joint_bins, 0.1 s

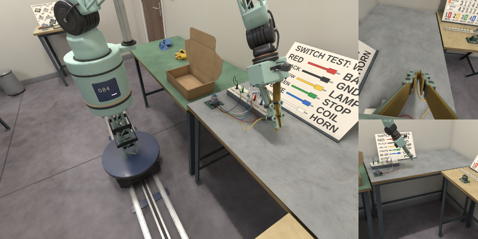R joints -45 55 99 -82 26 -55, 789 545 108, 55 -6 -83, -7 -100 3, 8. Torso joints 272. Base. Camera 1082 -14 613, -68 31 -67, 47 88 -6

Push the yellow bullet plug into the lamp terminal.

128 127 125 151 128 105 0 128 128 128 128
